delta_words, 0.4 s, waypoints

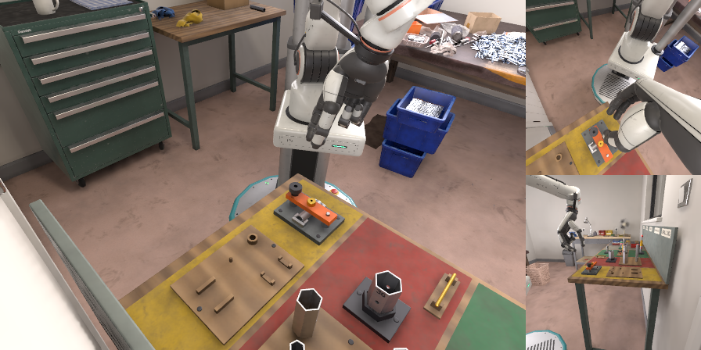R 125 384 588, -33 88 -35, 16 42 89, 36, tips 21 38 176, 34 95 178, 9 95 178, -14 58 93, -31 56 83. Base. Camera 556, 2 64 77, 100 -2 0

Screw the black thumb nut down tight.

R right 2 up 2 away 1 tipleft 1 open 1t500500500i501500500m500499500r500500500l500499501 B500500500
